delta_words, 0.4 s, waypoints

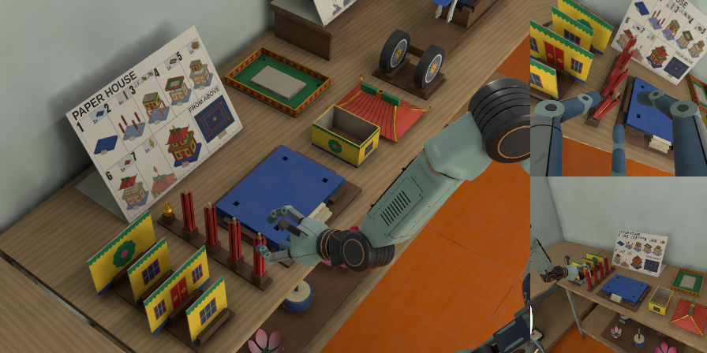R 17 1226 994, -66 53 53, 63 1 77, 55, tips 0 -36 146, 31 18 146, -31 18 146. Base. Camera 1394, 0 72 69, 100 0 0

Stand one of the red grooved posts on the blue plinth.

R left 20 down 38 away 16 ccw 1 open 1t500500500i501500500m499500500
